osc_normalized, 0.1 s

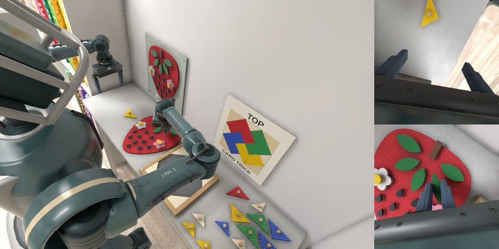R 484 90 56, 23 26 -94, 72 -69 -1, 17. L 370 403 172, 0 1 -100, -100 -9 0, 110. Base. Camera 79 -434 742, 52 49 -70, 75 -66 9

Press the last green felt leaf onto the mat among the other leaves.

[0.003, 0.011, -0.042, 0.000, 0.000, 0.000, 0.85, 0.000, 0.000, 0.000, 0.000, 0.000, 0.000, -1.00, 0.000, 0.000, 0.000]
